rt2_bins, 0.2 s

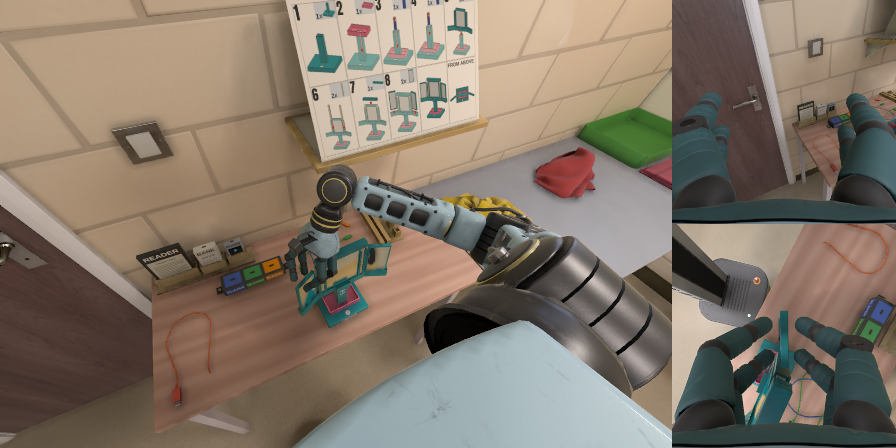R 384 -187 245, -9 46 -88, 97 23 2, 20, tips 19 -18 131, 19 18 131, -19 18 131, -19 -18 131. L 336 425 477, 84 -54 -7, -54 -83 -16, 112, tips 19 66 131, 19 -66 131, -19 -66 131, -19 66 131. Base. Head -39 50. Camera 112 -48 776, 50 -41 -76, -63 -78 0

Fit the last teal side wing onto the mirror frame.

0 123 146 141 128 128 128 136 128 112 128 128 144 128 128 144 128 128 112 128 128 128 128 128 128 128 0 128 128 128 128 128 128 128 128 128 128 128 128 128 128 128 128 128
